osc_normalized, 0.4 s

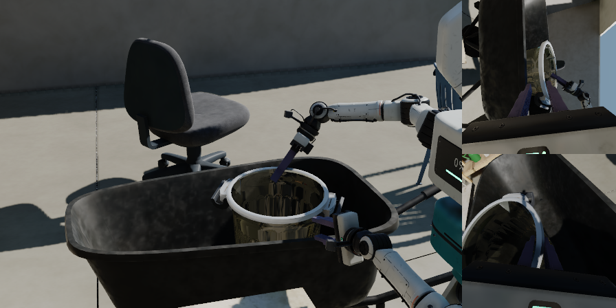R 330 -707 113, 61 7 -79, -36 -86 -35, 22. L 335 -321 131, 16 -94 -29, 8 -28 96, 40. Camera 965 1121 998, -24 -89 -38, -97 26 -1

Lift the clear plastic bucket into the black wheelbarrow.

[0.007, -0.202, -0.096, 0.117, 0.000, -0.005, 1.00, -0.042, 0.278, 0.229, 0.000, 0.000, 0.000, 0.38]
